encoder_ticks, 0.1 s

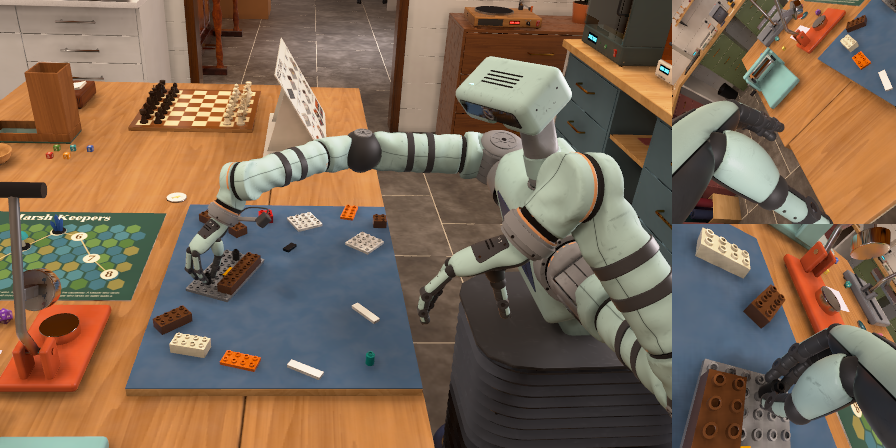R joints 110 30 -79 44 111 -60 17, 759 -18 52, 0 0 -100, 80 60 0, 8, tips 13 27 104, 21 48 106, 5 49 105. L joints -24 94 98 113 151 -130 75, 369 422 303, 0 0 -100, -100 0 0, 81, tips 13 10 103, 18 -89 104, 3 -90 105. Torso joints 94. Base. Camera 567 1036 775, -5 -87 -50, -100 4 3
3301,2390,1155,2548,3311,1360,2241,8,13,27,104,21,48,106,5,49,105,1779,3122,3163,3334,3765,570,2896,81,13,10,103,18,-89,104,3,-90,105,94,0,0,2048

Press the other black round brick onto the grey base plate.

3294,2402,1155,2570,3303,1377,2247,0,14,38,101,19,41,103,5,45,104,1779,3123,3164,3334,3766,570,2897,81,13,10,103,18,-89,104,3,-90,105,94,0,0,2048
